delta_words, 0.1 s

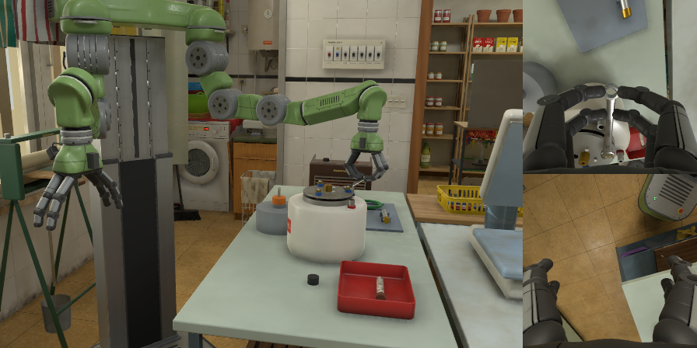R -369 296 942, -1 100 0, 49 1 87, 126, tips 19 -86 139, 18 86 140, -18 86 139, -18 -86 139. L 314 322 1393, -2 100 -3, 86 0 -52, 13, tips 18 16 130, 18 -13 130, -18 -11 130, -18 12 130. Base. Camera 503, 0 21 98, 100 -1 0

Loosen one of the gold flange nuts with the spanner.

R left 1 tipaway 0t500500500i500500500m500500499r500500500 L left 26 away 11 ccw 12 tipleft 1 close 13t500488492i500520487m500518488r500482489 B500500500
